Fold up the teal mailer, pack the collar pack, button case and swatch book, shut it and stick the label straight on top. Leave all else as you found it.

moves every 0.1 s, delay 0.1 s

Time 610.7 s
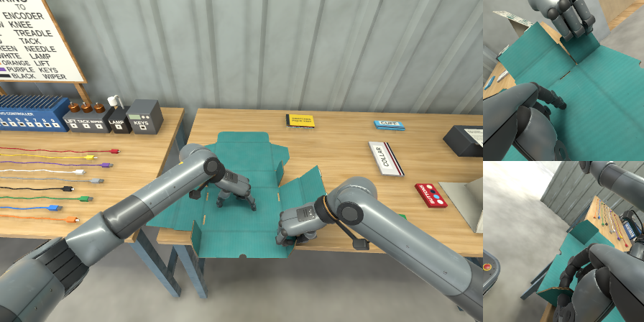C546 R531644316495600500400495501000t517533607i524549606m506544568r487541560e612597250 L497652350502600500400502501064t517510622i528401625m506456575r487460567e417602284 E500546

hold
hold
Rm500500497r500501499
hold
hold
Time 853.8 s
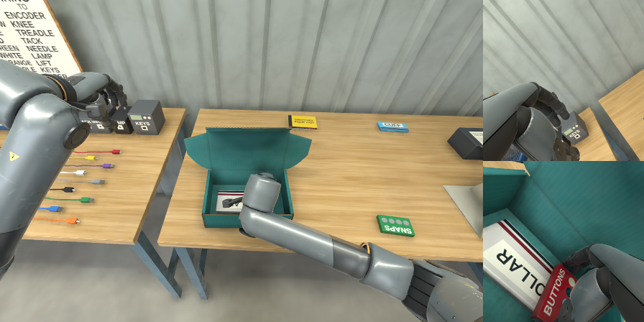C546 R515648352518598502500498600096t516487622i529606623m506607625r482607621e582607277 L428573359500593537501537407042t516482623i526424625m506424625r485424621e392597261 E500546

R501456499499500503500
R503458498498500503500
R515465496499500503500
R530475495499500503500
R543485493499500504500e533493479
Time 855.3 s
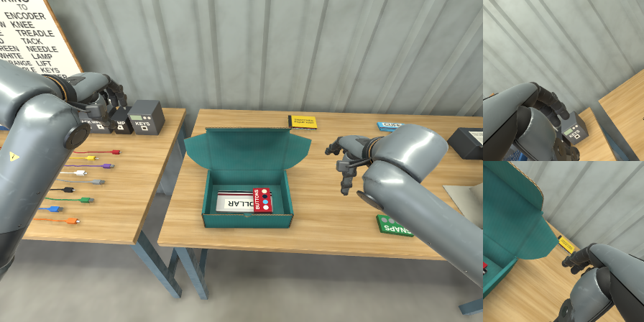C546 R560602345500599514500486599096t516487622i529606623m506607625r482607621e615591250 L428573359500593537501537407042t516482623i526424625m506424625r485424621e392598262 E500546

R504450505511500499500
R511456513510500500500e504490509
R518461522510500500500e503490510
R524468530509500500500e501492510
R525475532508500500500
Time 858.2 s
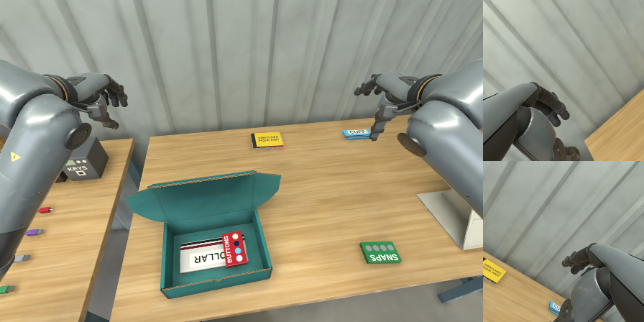C546 R571573360501593537500463593096t516487622i529606623m506607625r482607621e618585258 L428573359500593537501537407042t516482623i526424625m506424625r485424621e394597266 E500546

B545499472
B534499479
B522499485
R498497497 L498498496 B510500494
hold
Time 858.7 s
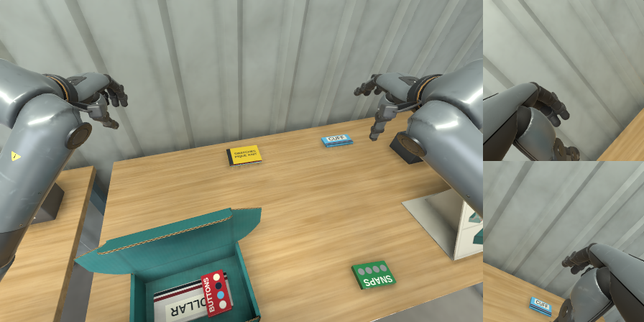C546 R571573360501593537500463593096t516487622i529606623m506607625r482607621e617585256 L428573359500593536501536407042t516482623i526424625m506424625r485424621e393597261 E500546

hold
R500499498
hold
L501501501
hold
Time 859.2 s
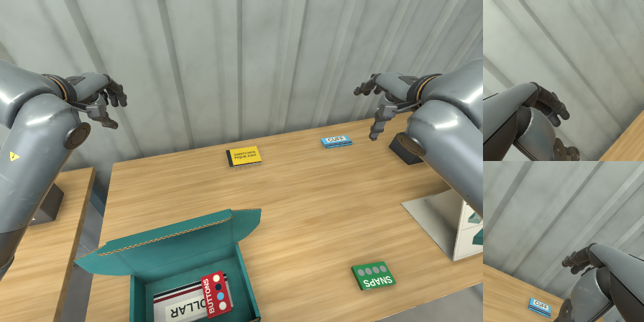C546 R571573360501593537500463593096t516487622i529606623m506607625r482607621e617585257 L428573359500593537501537407042t516482623i526424625m506424625r485424621e393597262 E500546

hold
hold
hold
hold
hold
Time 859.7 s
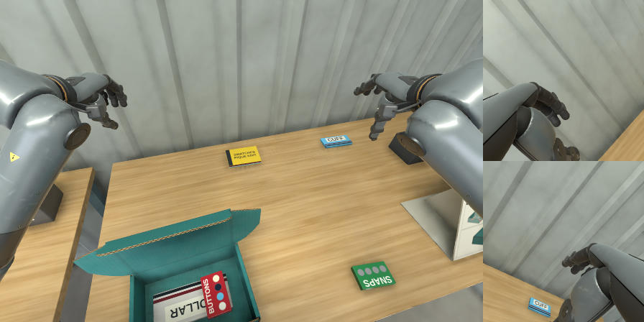C546 R571573360501593537500463593096t516487622i529606623m506607625r482607621e617585257 L428573359500593537501537407042t516482623i526424625m506424625r485424621e392598261 E500546

hold
hold
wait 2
R484510511498499500500
R468520521495497500500
R461523526495497499500
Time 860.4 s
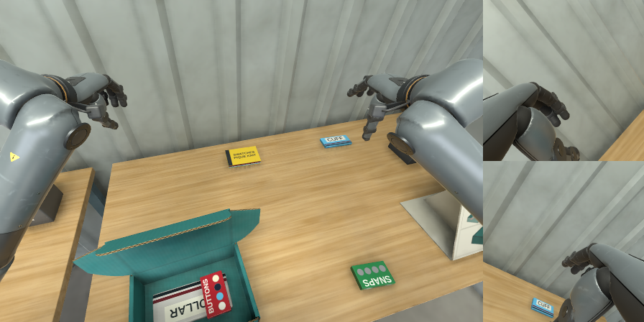C546 R566576364500594535498465594096t516487622i529606623m506607625r482607621e616585260 L428573359500593537501537407042t516482623i526424625m506424625r485424621e392598262 E500546

R460523526495497499500 L498501501
R462523525495497500500 L500500500
R463523524495497500500
R463523524495497500500
R461523525495497500500
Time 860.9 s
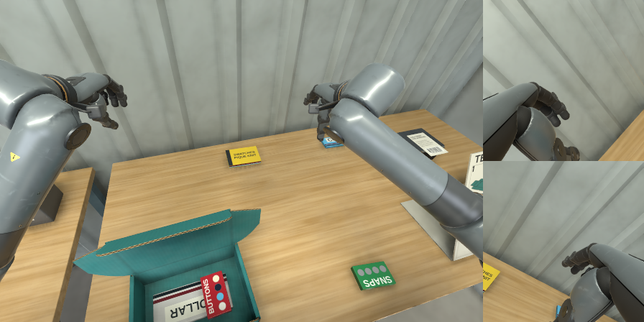C546 R546589377500597525493475597096t516487622i529606623m506607625r482607621e605586279 L428573359500593537501537407042t516482623i526424625m506424625r485424621e392598262 E500546

R461523526495497500500
R461523525495497500500
R462523524495496500500
R462523525496496500500
R462524525496497500500
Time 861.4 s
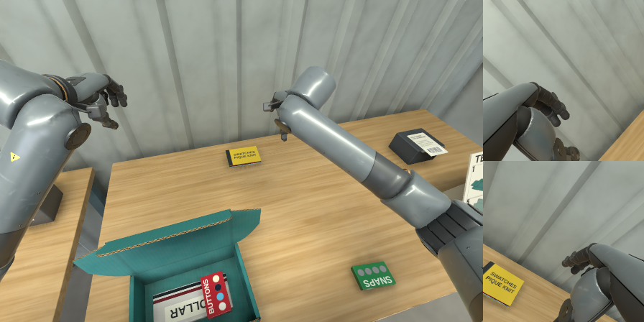C546 R525601390500599515487486598096t516487622i529606623m506607625r482607621e588586294 L428573359500593537501537407042t516482623i526424625m506424625r485424621e392598261 E500546

R462524525495497500500
R462524525495497500500
R463525524495497501500
R467531521496498501500
R473537517497498500500
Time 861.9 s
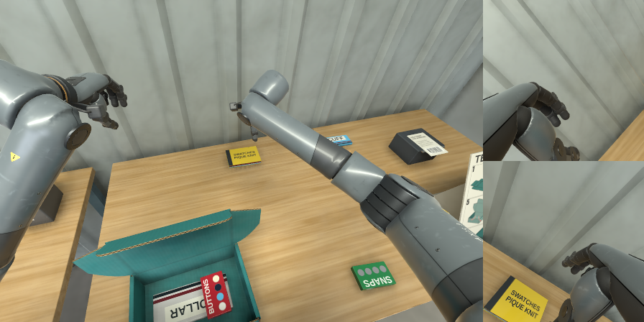C546 R505615403499600504481496598096t516487622i529606623m506607625r482607621e566582304 L428573359500593537501537407042t516482623i526424625m506424625r485424621e393598261 E500546

R484544510
R494545504
R500531500
hold
R500501500
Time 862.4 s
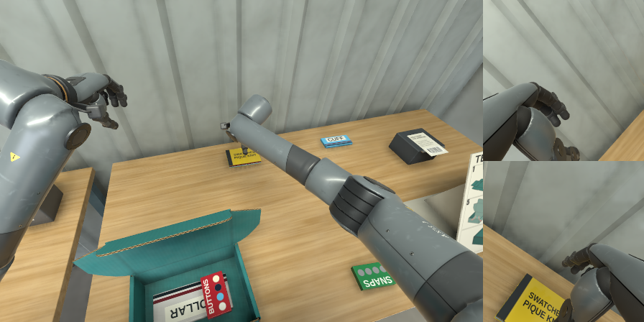C546 R499634406500600502480498598096t516487622i529606623m506607625r482607621e552584305 L428573359500593537501537407042t516482623i526424625m506424625r485424621e392597261 E500546

hold
hold
hold
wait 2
R500499499
hold
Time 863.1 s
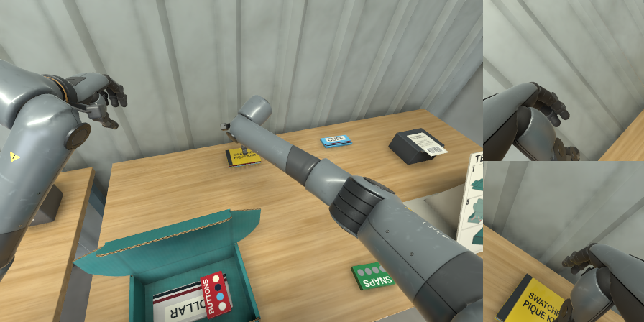C546 R499634406499600502480498598096t516487622i529606623m506607625r482607621e552584305 L428573359500593537501537407042t516482623i526424625m506424625r485424621e392598261 E500546

hold
hold
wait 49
R500516500500499500500
R500532501
R500536501500499500500
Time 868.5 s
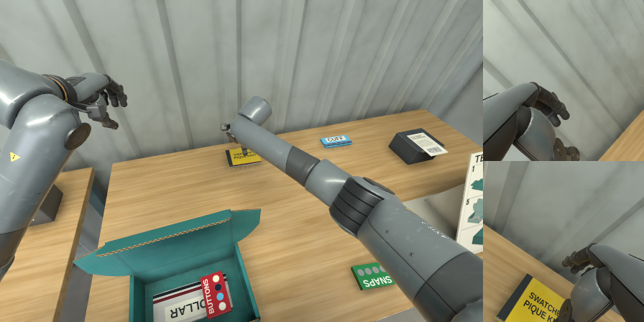C546 R499636406500600502479497598096t516487622i529606623m506607625r482607621e552584305 L428573359500593537501537407042t516482623i526424625m506424625r485424621e392598261 E500546

R500530501
R501524500
R500517499
R500508499
hold
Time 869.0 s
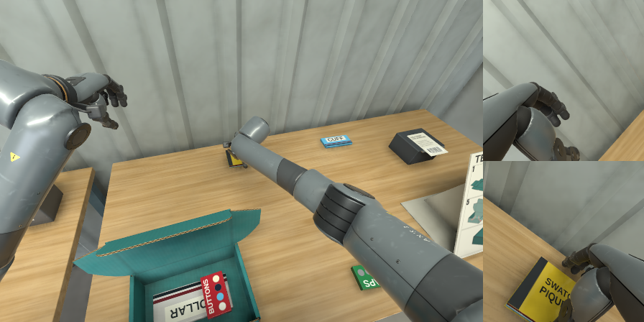C546 R499652406500600502478498598096t516487622i529606623m506607625r482607621e545586303 L428573359500593537501537407042t516482623i526424625m506424625r485424621e393598261 E500546

hold
R500500500
hold
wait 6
R500501500
R500503500
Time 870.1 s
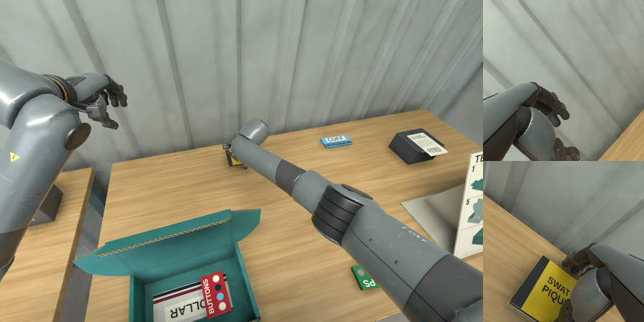C546 R499652406500600503478497598096t516487622i529606623m506607625r482607621e544586303 L428573359500593537501537407042t516482623i526424625m506424625r485424621e393598261 E500546

hold
hold
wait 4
Rt500501501i500498501m500498500r500498500
hold
R501499500
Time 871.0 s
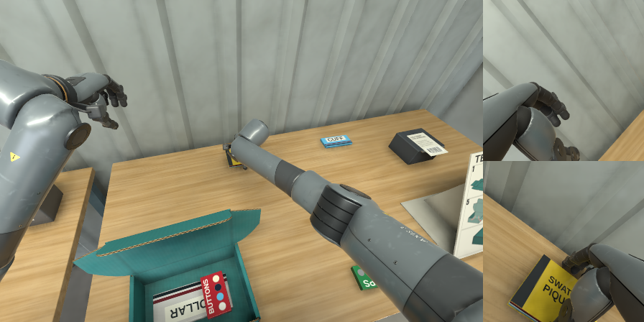C546 R499653406500600503478497598096t516487622i529606624m506606625r482606621e544586302 L428573359500593537501537407042t516482623i526424625m506424625r485424621e393598261 E500546

hold
hold
hold
Rt500507501i500496500m500495500r500495500
hold
Rt500502501i500496500m500495500r500495500
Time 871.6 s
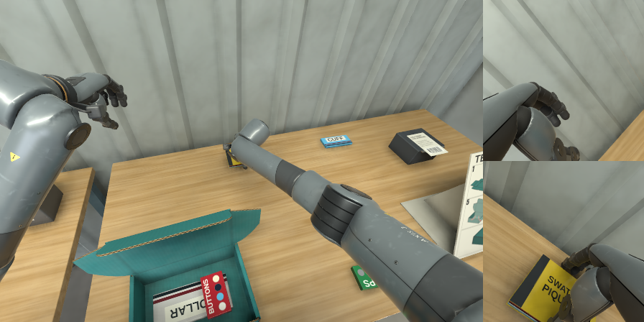C546 R499653406500600503478497598093t517491622i528599626m506602625r482602621e544586303 L428573359500593537501537407042t516482623i526424625m506424625r485424621e393598261 E500546

Rt500499501i500504499m500495500r500495500
Rm500495500r500495500
Rm500495500r500495500
Rm500495500r500495500
Rm500495500r500495500
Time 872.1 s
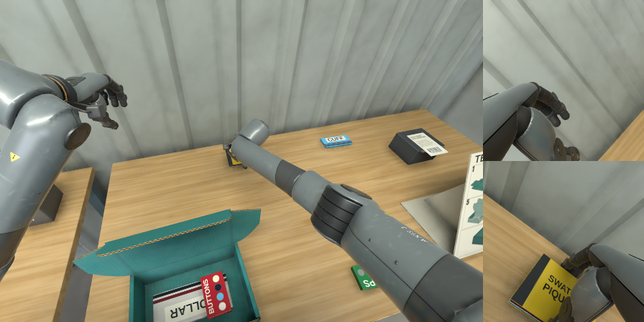C546 R499653406500600503478497598091t516491623i529602625m506595625r483595621e544586303 L428573359500593537501537407042t516482623i526424625m506424625r485424621e393598261 E500546

Rm500495500r500495500
Rt500503501m500500501r500500499
Rt500512503i500496501m500499500r500501500
Rt500521504i499491502m500497500
Rt500524503i499489502m500493499r500497501
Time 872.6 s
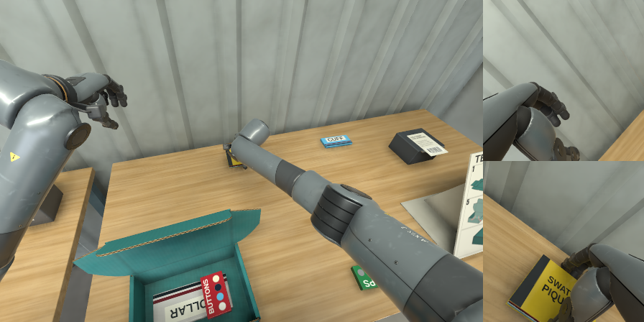C546 R499653406500600502478497598088t517492623i529601625m506593625r483592621e544586303 L428573359500593537501537407042t516482623i526424625m506424625r485424621e392598261 E500546

Rt500520502m500490499r500495501
Rt500518502m500489499r500494501
hold
hold
Rt499518502
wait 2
R500487500
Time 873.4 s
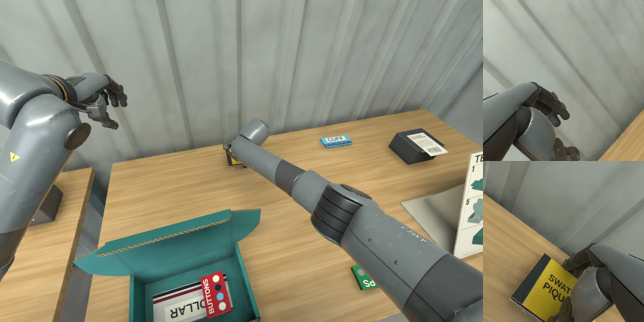C546 R499653406500600502478497598081t517497624i528595626m506594625r483593621e544586303 L428573359500593537501537407042t516482623i526424625m506424625r485424621e393598261 E500546

R500473500e519497504
R501464500e521494506
R501460499
R501455499
R504451498
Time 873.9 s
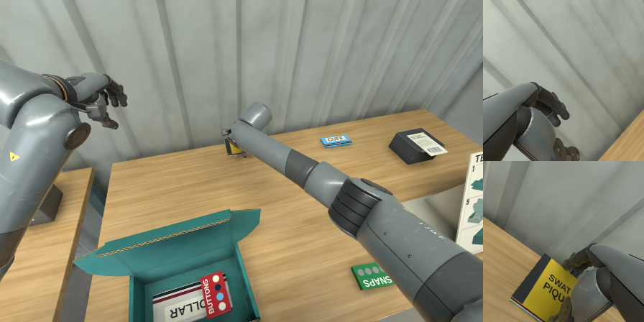C546 R499636406499600503479497598081t517497624i528595626m506594625r483593621e552584304 L428573359500593537501537407042t516482623i526424625m506424625r485424621e392598261 E500546

R513453492501501500500
R523457485503502501500
R532465480504503501500e544506489
R536471477505503500500
R538474475505503500500
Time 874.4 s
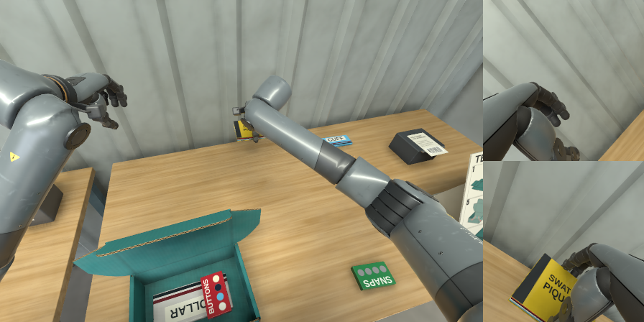C546 R510614399499600508482492598081t517497624i528595626m506594625r483593621e568584303 L428573359500593537501537407042t516482623i526424625m506424625r485424621e392598261 E500546

R538475475505503501500
R538475475505503501500
R538475475504503500500
R538474475504503500500
R538474475504503500500
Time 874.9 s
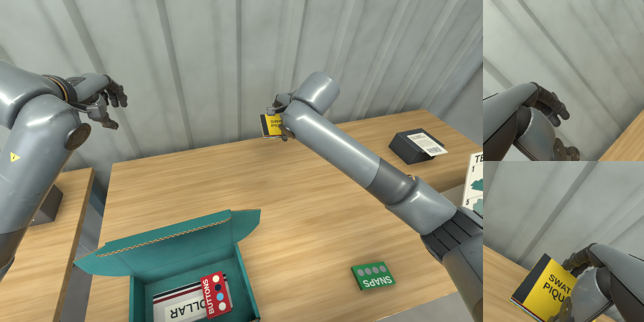C546 R530600386498598519487481597081t517497624i528595626m506594625r483593621e590588291 L428573359500593537501537407042t516482623i526424625m506424625r485424621e392598261 E500546

R538475475505503500500e532495474
R538475475505504500500t498517502i500495501e532493472
R538475475505503501500
R538475475505503501500
R538475475504503500500
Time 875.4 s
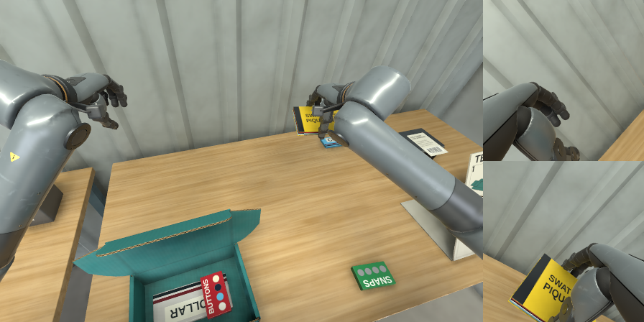C546 R551586373498596529493471595081t516496624i528595626m506593625r483593621e607586276 L428573359500593537501537407042t516482623i526424625m506424625r485424621e392598261 E500546

R538475475504503500500
R538474475505504501500
R536476477505504501500
R523485486
hold
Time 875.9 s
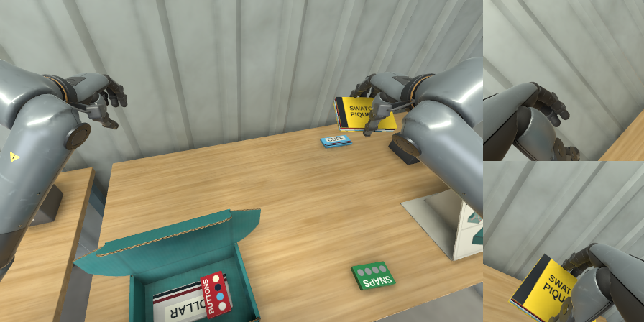C546 R570572360499593538499462593081t515496624i528595626m506593625r483593621e618583257 L428573359500593537501537407042t516482623i526424625m506424625r485424621e392598262 E500546

Rt501517502i500495501
hold
hold
hold
R501499499
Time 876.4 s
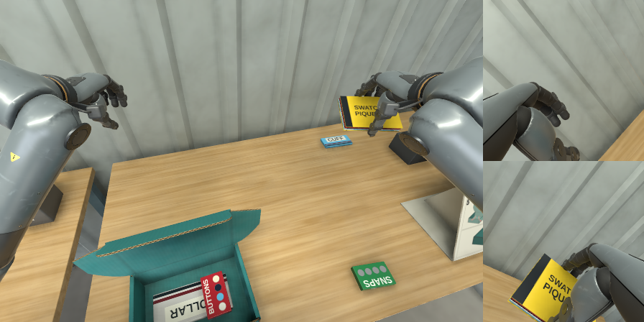C546 R571572360499593537500463593081t516496624i528595627m506593625r483593621e618583257 L428573359500593537501537407042t516482623i526424625m506424625r485424621e393598261 E500546

hold
R500500500
hold
hold
hold
B494500503
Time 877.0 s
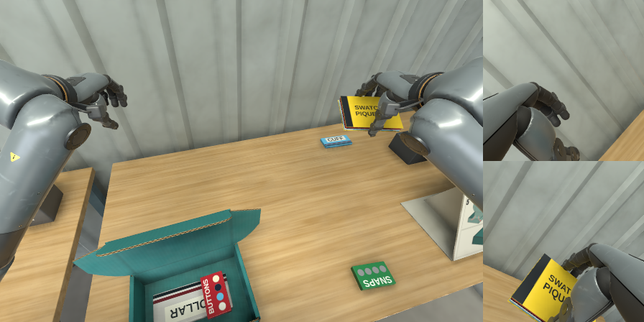C546 R571572360499593537500463593081t516496624i528595627m506593625r483593621e618583257 L428573359500593537501537407042t516482623i526424625m506424625r485424621e392598261 E500546

B484500508
B472500514
B462499520
B453499525
L498499497 B446498527
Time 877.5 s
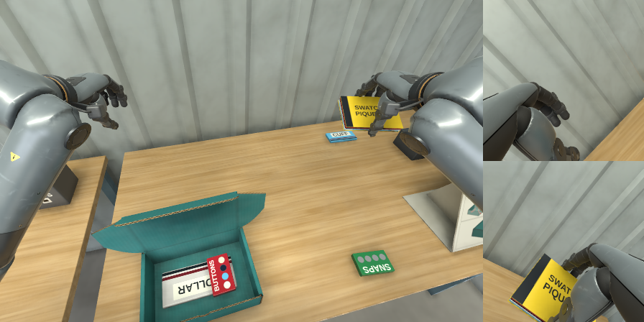C546 R571572360499593537500463593081t516496624i528595627m506593625r483593621e619583258 L428573359500593537501537407042t516482623i526424625m506424625r485424621e393597265 E500546

B440498528
R500499499 L500499498 B436498530
B434498530
B435498530
B438498529
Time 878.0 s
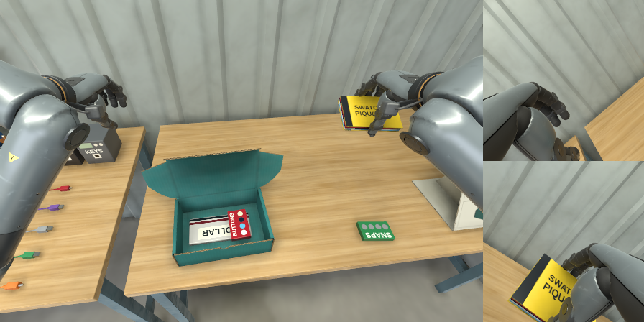C546 R571572360499593537500463593081t516496624i528595627m506593625r483593621e618583257 L428573359500593537501537407042t516482623i526424625m506424625r485424621e392598261 E500546

B443498526
B449499523
B457499518
R502501501 L502500502 B467499515
B478499510
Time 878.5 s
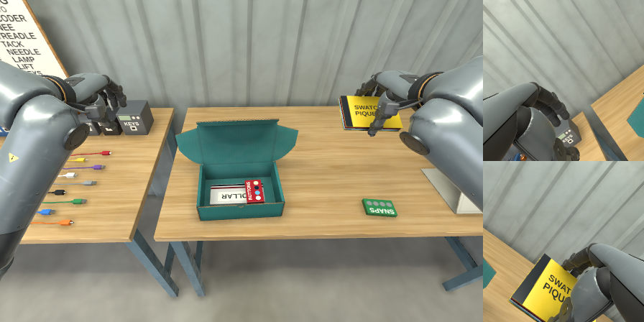C546 R571572360500593537500463593081t516496624i528595627m506593625r483593621e619583259 L428573359500593537501537407042t516482623i526424625m506424625r485424621e393598264 E500546

R500502503 B489500503
hold
hold
hold
Rt499516502i501494501m500490500
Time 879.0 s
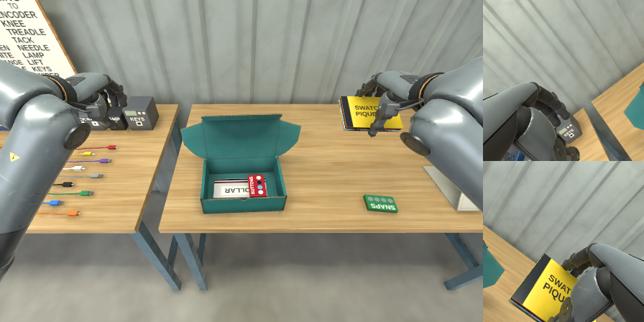C546 R571572360499593537500463593081t516496624i528595627m506593625r483593621e618583256 L428573359500593537501537407042t516482623i526424625m506424625r485424621e392598261 E500546

hold
hold
Ri501495501r500496500
hold
hold
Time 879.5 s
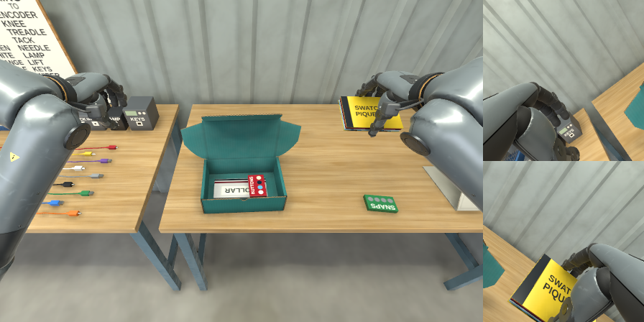C546 R571572360499593537500463593081t516496624i528595627m506593625r483593621e618583257 L428573359500593537501537407042t516482623i526424625m506424625r485424621e392598261 E500546

R493522501495499500500
R487544502490499500500
R485553504488499499500
R485552504488499499500
R484553503488498500500
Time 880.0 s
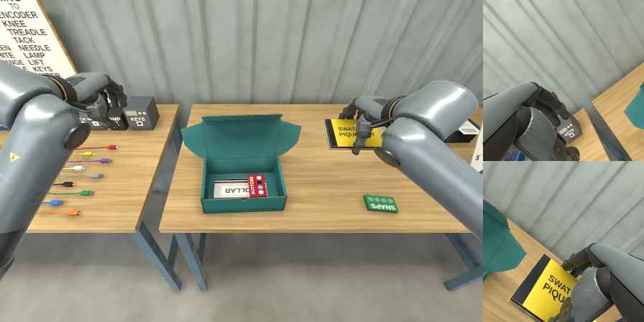C546 R566590361500597524498476597081t516496624i528595627m506593625r483593621e617585258 L428573359500593537501537407042t516482623i526424625m506424625r485424621e392598261 E500546

R484552503488498500500
R479550503488499500500
R473546504488499500500
R462535503493499500500
R453523502
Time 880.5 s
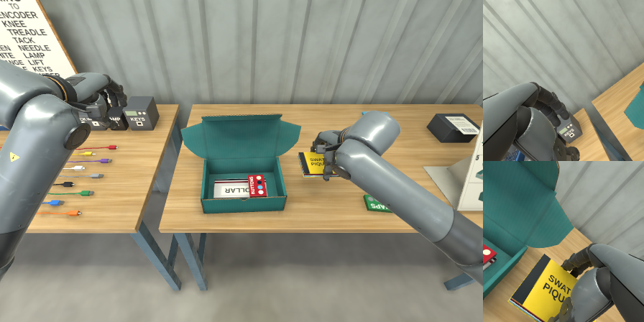C546 R551619362500600501495499600081t516496624i528595627m506593625r483593621e607594267 L428573359500593537501537407042t516482623i526424625m506424625r485424621e392597261 E500546

R447512501t500516502i501495501r500495500
R445504501i501495501
R445501501i501494501
R445502501i501495501e468505526
R445502502i501495501
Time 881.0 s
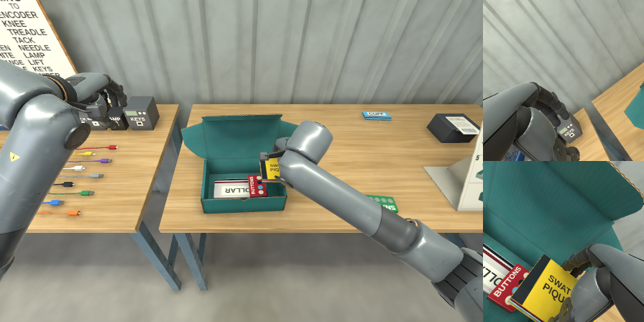C546 R525623362500600501495499600081t516496624i528595627m506593625r483593621e594599278 L428573359500593537501537407042t516482623i526424625m506424625r485424621e392597261 E500546

R445502502501499500500i501495501m500491499
R444501501i501495501
R445503501i501495501
R451508502501500501500i501495501
R459516502i501495501
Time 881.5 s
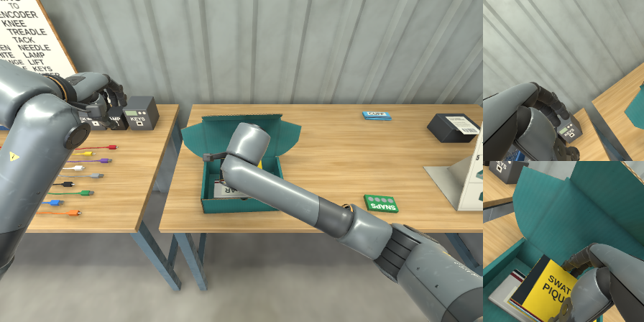C546 R495624363500600502495498600082t516496624i528595627m506593625r483593621e573600290 L428573359500593537501537407042t516482623i526424625m506424625r485424621e393597261 E500546

R476527503i501495501e483501502
R492536504i501495501
R500536504i501494501
R502532502i501494501
R503525501i501495501r500495500
